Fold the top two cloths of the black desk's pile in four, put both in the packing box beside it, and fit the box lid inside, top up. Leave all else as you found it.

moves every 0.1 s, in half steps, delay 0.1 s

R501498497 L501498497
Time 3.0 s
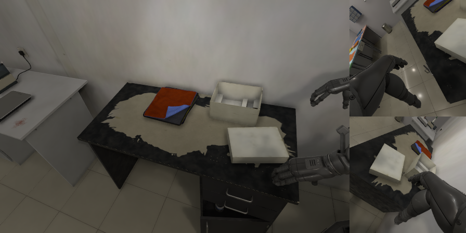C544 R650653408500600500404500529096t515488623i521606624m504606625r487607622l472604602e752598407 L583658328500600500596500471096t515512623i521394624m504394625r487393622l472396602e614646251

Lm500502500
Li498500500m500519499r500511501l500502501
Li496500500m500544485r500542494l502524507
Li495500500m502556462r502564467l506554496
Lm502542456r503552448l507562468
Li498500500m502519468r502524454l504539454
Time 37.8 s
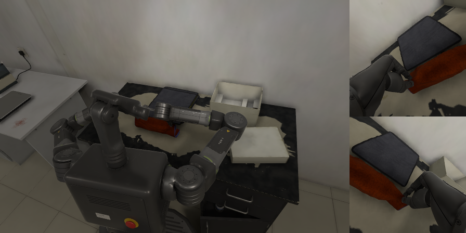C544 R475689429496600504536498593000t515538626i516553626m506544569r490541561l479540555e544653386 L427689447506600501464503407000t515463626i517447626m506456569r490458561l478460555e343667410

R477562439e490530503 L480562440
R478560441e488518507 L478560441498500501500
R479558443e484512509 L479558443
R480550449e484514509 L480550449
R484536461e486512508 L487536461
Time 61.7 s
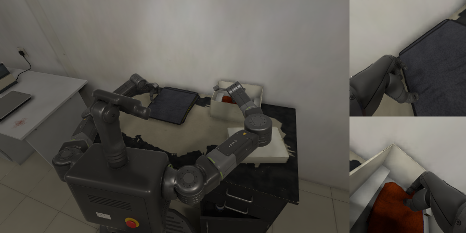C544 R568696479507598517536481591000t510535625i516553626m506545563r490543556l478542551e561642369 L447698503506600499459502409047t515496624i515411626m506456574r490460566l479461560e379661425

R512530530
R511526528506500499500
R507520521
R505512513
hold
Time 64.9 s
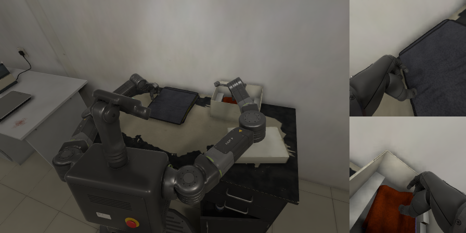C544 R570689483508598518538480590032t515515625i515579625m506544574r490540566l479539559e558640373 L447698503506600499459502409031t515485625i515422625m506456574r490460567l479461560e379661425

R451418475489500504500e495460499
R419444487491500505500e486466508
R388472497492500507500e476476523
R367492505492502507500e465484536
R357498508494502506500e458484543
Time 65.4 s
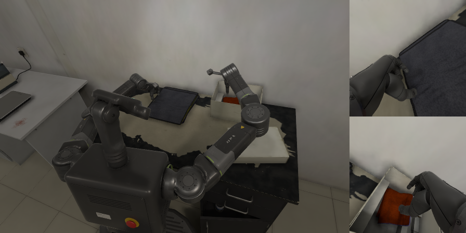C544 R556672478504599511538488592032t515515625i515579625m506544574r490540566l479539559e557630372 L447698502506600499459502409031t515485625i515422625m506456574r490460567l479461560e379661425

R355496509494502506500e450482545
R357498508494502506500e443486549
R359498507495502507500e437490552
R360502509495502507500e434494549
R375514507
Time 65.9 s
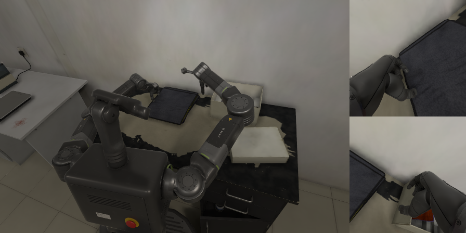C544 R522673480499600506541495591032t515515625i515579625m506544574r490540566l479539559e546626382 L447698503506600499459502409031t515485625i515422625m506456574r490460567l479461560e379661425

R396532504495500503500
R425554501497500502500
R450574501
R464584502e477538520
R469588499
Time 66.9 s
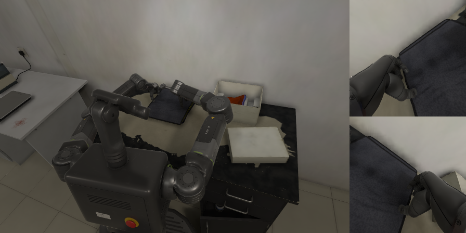C544 R493698482496600503541499591032t515515625i515579625m506544574r490540566l479539559e531637394 L447698503506600499459502409031t515485625i515422625m506456574r490460567l479461560e379661425

hold
hold
hold
L501498497
R502496496 L502496496
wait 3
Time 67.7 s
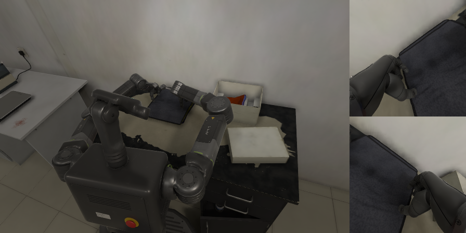C544 R493699482496600503541499591032t515515625i515579625m506544574r490540566l479539559e531637394 L447698502506600499459502409031t515485625i515422625m506456574r490460567l479461560e379661425

R503510498t500503500i500498501 L499512498t500496500i500503500
R507522496t500505500i500495501 L498526501t500494500i500505500
R509532495i500495500 L498536501i500505500
R507530496t500505500i500494500 L498532501t500495500i500505500
R505522497t500505500i500493500 L499522498t500496500i500505500
R503512498 L499512498t500496500i500505500
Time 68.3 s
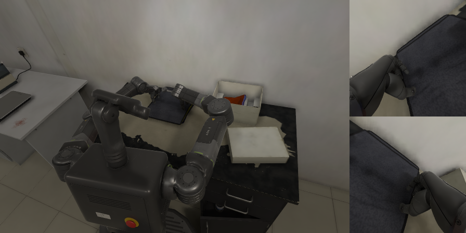C544 R494704482496600503541499591024t515519625i515574625m506544574r490540566l479539559e532640393 L447704503506600499459502409023t515480625i515427625m506456574r490460567l479461560e380664424

R501504497t499505500i500494500 Lt500495500i500505500
Rt499505500i500493500e495498503 Lt500495500i500505500
Rt499506500i500493500 Lt500494500i500506500
Rt500506499i501492499 Lt499494500i500506500
R499498498t500507499i501492499 Lt499494500i500506500
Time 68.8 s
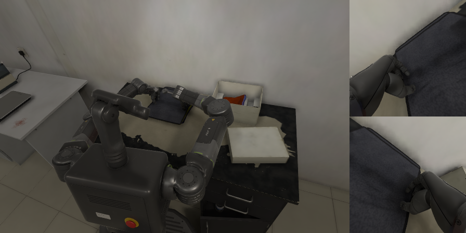C544 R495706482496600503541499591015t515525625i515567626m506544574r490540566l479539559e532640394 L447706503506600499459502409016t515475625i515432626m506456574r490460567l479461560e380665424

Ri501492499 Lt500494499i501507499
Lt500493499i501507499
Rt500504500i500495500 Lt500493500i501507500
R499496498t500504500i501495500 Lt500495500
Rt500504500i501495500 Lt500494500i500505500
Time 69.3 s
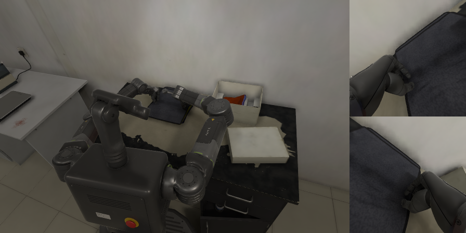C544 R495706482496600503541499591004t515531624i516557626m506544574r490540566l479539559e532640394 L447706503506600499459502409003t515467625i516442626m506456574r490460567l479461560e380664424

Rt500505500i501494499 Lt500493499i501507499
Rt500505500i501494499 Li501507499
Rt500506500 Lt500494500i501507499
Rt500506500i501496499 Lt500494500i501505499
Rt500506500i500497499 Lt500494500i501504499
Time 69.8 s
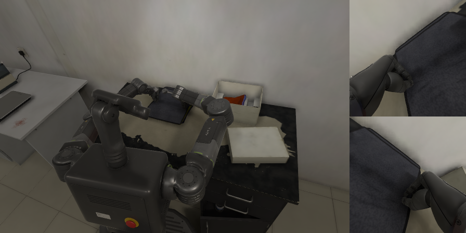C544 R495706482496600503541499591000t515537625i517550625m506544574r490540566l479539559e532640394 L447706503506600499459502409000t515460625i517449626m506456574r490460567l479461560e380665424

Rt500507499 Lt500493499
Rt500508499 Lt501493497i501505498r500500499l500500499
Ri500499500 Lt501487496i501511496m500500497r500500497l500500497
Rt501507497i501494498 Lt501483494i502515494l501500497
R501496497t501504498i501497499 L501494497t501488496i501511496
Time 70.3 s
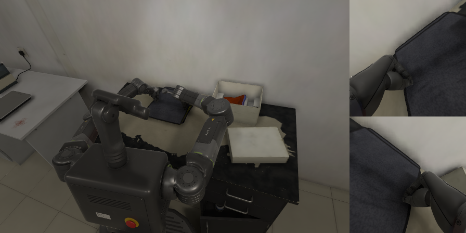C544 R495706482496600503541499591000t514540626i517551626m506544574r490540566l479539559e532640394 L447706503506600499459502409000t515458625i517449626m506456573r490460565l478461559e380665424

R501490497t500491500i499510502 L501488497t501505500i500494500m500500501r500500501l501500501
R501482497t500477500i498526501 L499480498t501523500i498478501m500500503r500500502l500500502
R501476497t501474499i498531500 L499474498t502526500i499473501
R501474497 L501470497t501525499i499475500
R501472497t500489499 L501468497t500514499
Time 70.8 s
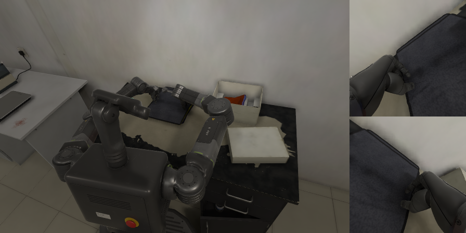C544 R495704482496600503541499591012t515527626i516564628m506544574r490540566l479539559e532639393 L447704503506600499459502409007t515469626i516437626m507456573r490460565l479461559e379663424

R501476497 L501472497
R500482500 L499480498
R500490500 L501490497
hold
hold
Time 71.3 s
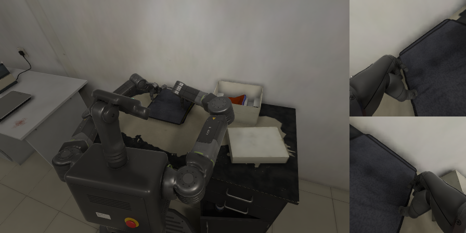C544 R495699482496600503541499591036t515511625i515582625m506544574r490540566l479539559e532637393 L447698503506600499459502409036t515489625i515419626m507456574r490460566l479461559e379661425

hold
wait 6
R501510497t500506500i500495500 L499512498t500493500i500505500
R501522497 L499526498
R501532497t500506500i500495500 L499536498e503512498
R499532498t500504500i500495500 L501532497t500495500i500506500
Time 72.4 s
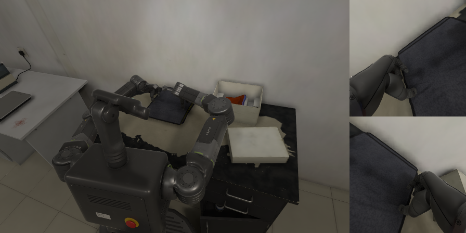C544 R495702482496600503541499591030t515516625i515577625m506544574r490540566l479539559e532638393 L447702503506600499459502409029t515483625i515423626m507456574r490460566l479461559e380662425

R498524497t500504500i500495500 L501522497t500496500i500506500
R498514497t500504500i500495500 L500514496t500496500i500506500
Rt500504500i500495500 Lt500495500i500507500
R501502497t500505500i500495500 Lt500494499i500507499
Rt500505500i500494500 Lt500494499i500507499
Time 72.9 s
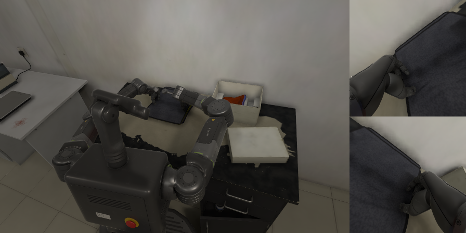C544 R495706481496600503541499591022t515520625i515571626m506544574r490540566l479539559e532641394 L447706503506600499459502409020t515479625i515430626m507456574r490460566l479461559e379664424

Rt500506500i500494500 Lt500494500i500507500
Rt500506500i500494500 Li500505500
Rt499506499i500493499 Lt500495500i501506500
Rt500507499i501492499 Lt500493499i501508499
Rt500507499i501493499 Lt500492499
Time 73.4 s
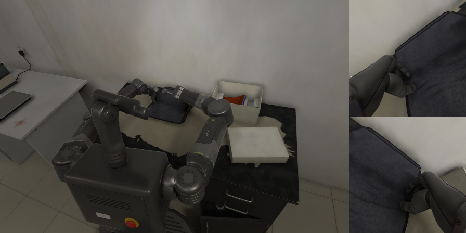C544 R495706481496600503541499591013t515526625i515565626m506544574r490540566l479539559e532641394 L447706503506600499459502409012t515474625i515437626m507456574r490460566l479461559e379664424

Li501507500
Ri500495500 Lt500494500i501505500
Rt499504500i500495500 Lt500494500i501506500
Rt499505500i500495500 Lt500494500i501507499
Ri501493500 L500498500t500492499i501507498
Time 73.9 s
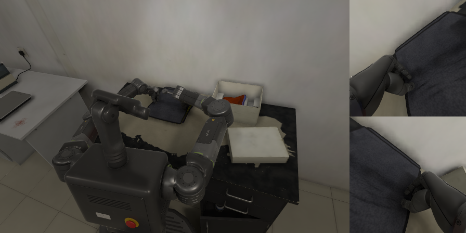C544 R495706482496600503541499591006t515531625i516559626m506544574r490540566l479539559e532641394 L447706503506600499459502409003t515468625i517444626m507456574r490460566l479461559e379664424

Rt500506500i501492500 Lt500491499i501507498
Rt500506499i501491498 Lt499491499
Rt500507499i501490497 Lt500492499
Rt500508499i500497499 Lt500492499
Rt500505499 Lt500492499
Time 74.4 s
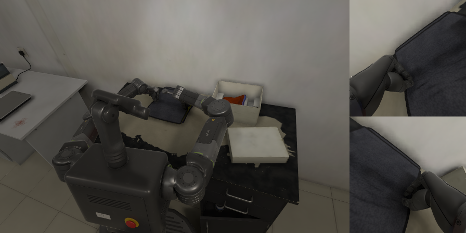C544 R495706482496600503541499591000t515535625i516554626m506544574r490540566l479539559e532641394 L447706503506600499459502409000t515461625i517451625m507456574r490460566l479461559e380664424

Rt501507498i501493498 Li500502499
Rt501511496i502487496m500500497r500501498l500500498 Lt500495498i500501500
Rt502514495i503484494r500500497 Lt501490496i501506498m500500499r500500499l500500499
R501494497m500500497l501500497 L499496498t500494497i500504499
R499488498m500500497r500500497e496490500 L499490498t500507500i499491501l501500500
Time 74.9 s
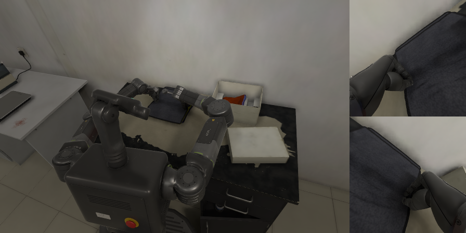C544 R495706482496600503541499591000t515536625i517553626m506544571r490540564l479539558e532641394 L447706503506600499459502409000t515459625i517449625m507456574r490460565l479461559e380664424

R499480498m500500497r500500497l501501498 L501484497t500522500i498474501m500500501r500500501l500500501
R499474498i502485495m500500497l500500498 L501478497t501524500i499473500
R501470497m500500497r500500497l500500498 L500476496t500522499i499476498
R501468497m500500497l500500498 L501474497t500511499i500490498
R501468497m500500497r500501497l500501498 L501474497
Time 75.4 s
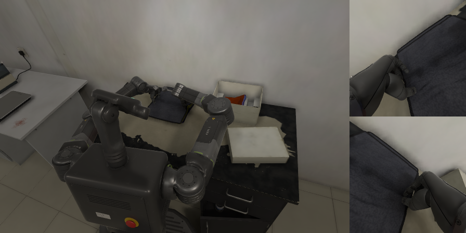C544 R495701482496600503541499591000t516536625i518552626m506544567r490540560l479539554e532638393 L447703503506600499459502409030t515484625i515421626m507456574r490460566l479461559e379663424

R501468497m500500497l500501498 L501476497t500501500i500501500
R502472499m500501498r500501498l500501498 L499480498
R500482500m500501498r500501498 L499486498
R499490498l500501499
Rr499501499 L501494497
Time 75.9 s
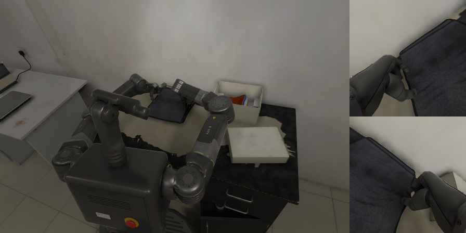C544 R495696482496600503541499591000t516536625i518552626m506545563r490541557l478541551e532636393 L447699503506600499459502409033t515486624i515421626m507456574r490460566l479461559e379661425

Rr499502499
hold
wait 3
R501490497 L501508497
R501482497 L501516497
R501474497 L501524497
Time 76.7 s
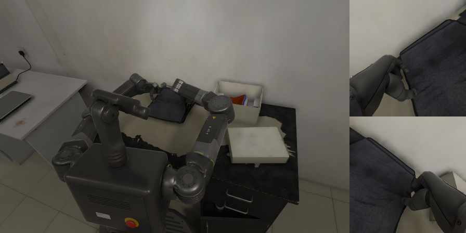C544 R495695482496600503541499591000t516536625i518552626m506545563r490543556l478542551e532635393 L447699503506600499459502409033t515486624i515421626m507456574r490460566l479461559e379661425

R501476497 L499522498
R502482499
hold
L501498497
hold
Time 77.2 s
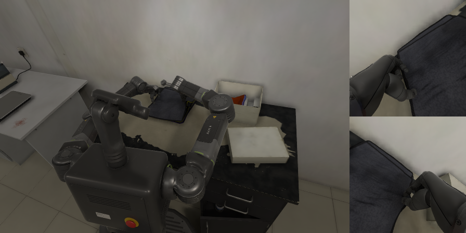C544 R495691482496600503541499591000t516536625i518552626m506545563r490543556l478542551e533634392 L447703503506600499459502409033t515486624i515421626m507456574r490460566l479461559e379663424

hold
L501506497t500495500i500505500
L502516496
L502518496t500495500i500505500
L502514496t500496500i500505500
Lt500496500i500505500
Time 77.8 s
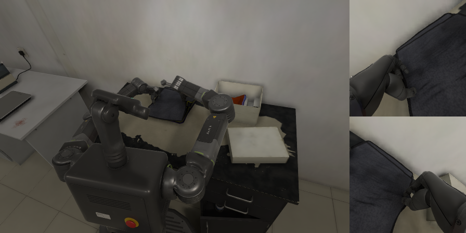C544 R495691482496600503541499591000t516536625i518552626m506545563r490543556l478542551e532634392 L447705503506600499459502409027t515482624i515425626m507456574r490460566l479461559e380664424

Lt500496500i500506500
Lt500495500i500506500
R499498498 Lt500495500i500507500
Lt500495500i500507500
Lt500494500i500508500
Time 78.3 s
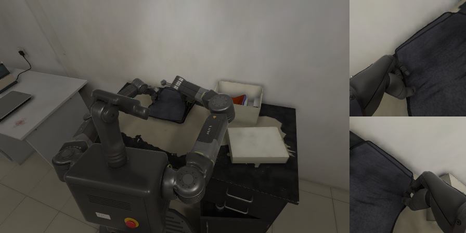C544 R495691482496600503541499591000t516536625i518552626m506545563r490543556l478542551e532634392 L448707503506600499459502409020t515479625i515431626m507456574r490460566l479461559e380665424

Lt500494499i500509499
Lt500493499i501509499
Lt500493499i501509499
Li501508500
Lt500495500i501508499
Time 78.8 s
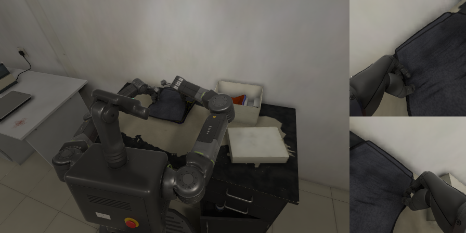C544 R495692482496600503541499591000t516536625i518552626m506545563r490543556l478542551e532634392 L448707503506600499459502409011t515474624i515439626m507456574r490460566l479461559e380665424

Lt500495500i501509499
Lt500494500i501510498
Lt500492499i501508498
Lt500494499i501508498
Lt501491498i501506498m500500499
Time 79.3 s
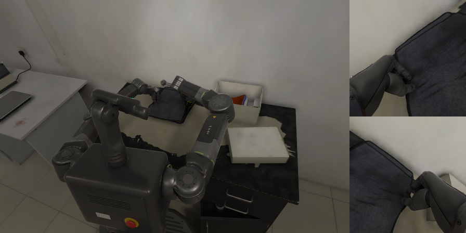C544 R495691482496600503541499591000t516536625i518552626m506545563r490543556l478542551e532634392 L448706503506600499459502409004t515471625i516448626m507456574r490460566l479461559e380665424

Lt501486497i502510497m500500497r500500498l500500498
Lt501483495i502513495r500500497l501500497
L499498498m500500497
Lt501483495i502513495m500500497r500500497l501499497
Lm500500497r500500497
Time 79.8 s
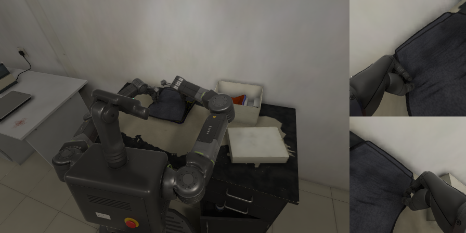C544 R495691482496600503541499591000t516536625i518552626m506545563r490543556l478542551e532634392 L448706503506600499459502409001t515469625i517451625m507456571r490460563l479461557e380665424

Lm500500497l500500498
Lt501484496m500500497r500500497l500500498
L499492498t501487497i502509497m500500497l500500498
L499482498t500489497i501507497m500500497r500499497l500499498
L499468498t501490498i501506498r499499499
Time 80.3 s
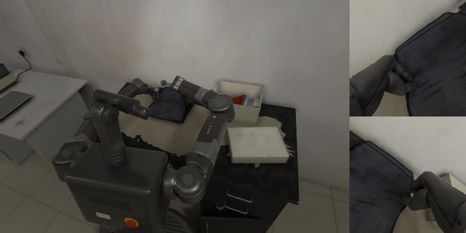C544 R495692482496600503541499591000t516536625i518552626m506545563r490543556l478542551e532634392 L448706503506600499459502409001t515469625i517451625m507456566r491460559l479460553e380664424

L501454497t500491498i500505498m500500501r499498500l500499500
L501444497m500500502r499499502l500500502
L500442496t500493499i500503499m500500504r500500503l500501503
L498452497m500500504r500501503l501501503
L499462498m500500504r500501503l501501503e503476505
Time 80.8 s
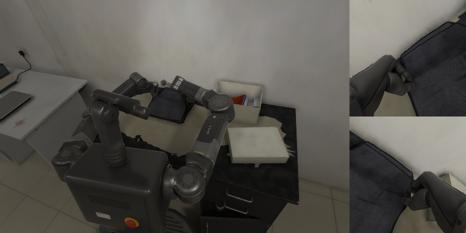C544 R495691482496600503541499591000t516536625i518552626m506545563r490543556l478542551e532634392 L448695503506600499459502409001t515469626i517451625m507456568r490459561l478460555e380660425

L499476498i501504499
L499488498m500500502r500500502
Ll500500501
hold
hold
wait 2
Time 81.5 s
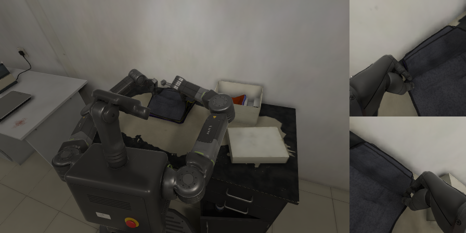C544 R495691482496600503541499591000t516536625i518552626m506545563r490543556l478542551e532634392 L448691503506600499459502409000t515468626i517449625m507456572r490460564l479461558e379657426

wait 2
L501508497
L501516497
L499524498
L499520498
L499514498
hold
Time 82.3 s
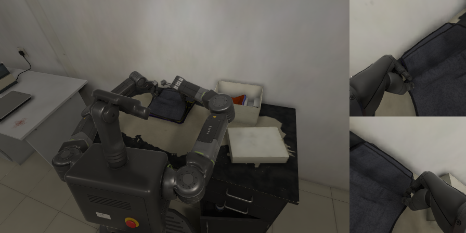C544 R495692482496600503541499591000t516536625i518552626m506545563r490543556l478542551e532634392 L448696503506600499459502409000t515468626i517449625m507456572r490460564l479461558e380659425

hold
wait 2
Lt500497499i499499500m500500501r500500501l500500501
Lt500503499i498489501m500500502r500500502
Lt501507499i498480501m500500502l500500502
Lt501508499i499483499
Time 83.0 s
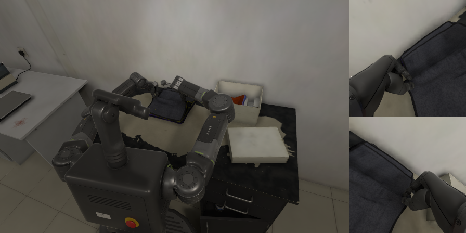C544 R495691482496600503541499591000t516536625i518552626m506545563r490543556l478542551e532634392 L447696503506600499459502409001t514468625i516447626m507456573r490460565l478461558e379660425

Li499490499
hold
hold
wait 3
L501494497
L501490497
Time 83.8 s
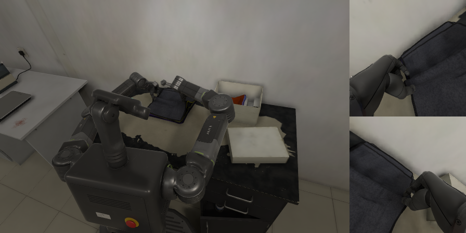C544 R495691482496600503541499591000t516536625i518552626m506545563r490543556l478542551e532634392 L448696503506600499459502409017t515476624i515430625m507456574r490460566l478461560e379660425

L501484497
L500480496
L500480496
L499482498
hold
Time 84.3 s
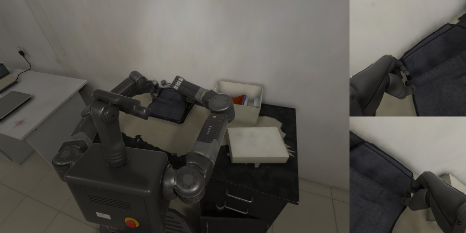C544 R495691482496600503541499591000t516536625i518552626m506545563r490543556l478542551e532634392 L448694503506600499459502409017t515476624i515430625m507456574r490460566l478461560e379658425

hold
hold
L504502495498500497500
L505510493498500492500
L507518492497500490500
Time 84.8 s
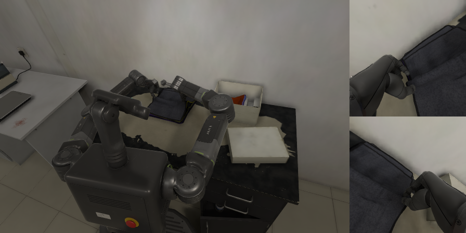C544 R495691482496600503541499591000t516536625i518552626m506545563r490543556l478542551e532634392 L448693503507600498459502409017t515476624i515430625m507456574r490460566l478461560e380658426

L506522494498500492500
L504520495
L502516496499500498500
hold
hold
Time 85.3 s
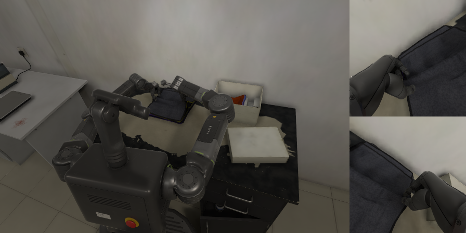C544 R495692482496600503541499591000t516536625i518552626m506545563r490543556l478542551e532634392 L449698502512599497459502409017t515476624i515430625m507456574r490460566l478461560e379661425

hold
Lt500497500i500503500
Lt500495500i500505500
Li500505500
Lt500496500i501505500
Lt500496500i501505500
Li501505500
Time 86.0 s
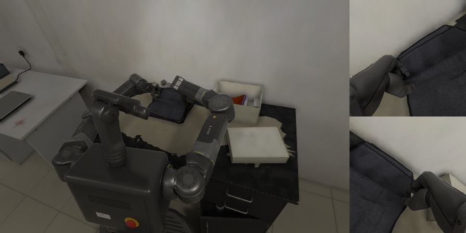C544 R495691482496600503541499591000t516536625i518552626m506545563r490543556l478542551e532634392 L449698502512599497459502409010t515471624i515436625m507456574r490460566l478461560e379662425

Lt499497500i500505500
Lt499496500i500505500
Li500505500
Lt500496500i500505500
Lt501496500i501506500
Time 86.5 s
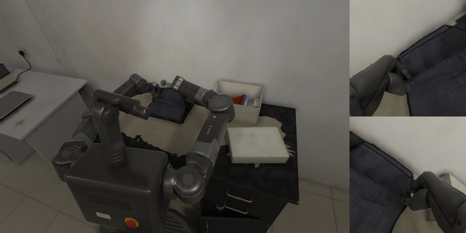C544 R495691482496600503541499591000t516536625i518552626m506545563r490543556l478542551e532634392 L449698502512599497459502409001t515466624i516443626m507456574r490460566l478461560e379662425

Lt500496500i501506499
Lt500495500i501506499
Lt500494500i501506498
Lt500493499
Lt500494499i500503499
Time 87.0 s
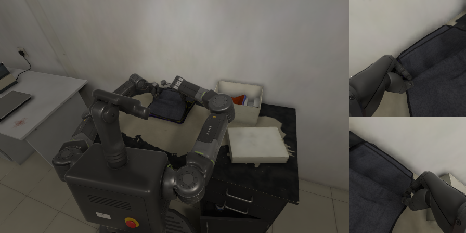C544 R495691482496600503541499591000t516536625i518552626m506545563r490543556l478542551e532634392 L449698502512599497459502409000t515463625i516447626m507456574r490460566l478461560e379662425

Lt501491497i501507498l501500499
Lt501487496i502512496m500500497r500500497l501500497
Lt502485495i503515495
Lm500500497r500500497
Lt501485495m500500497r500500497l501500498
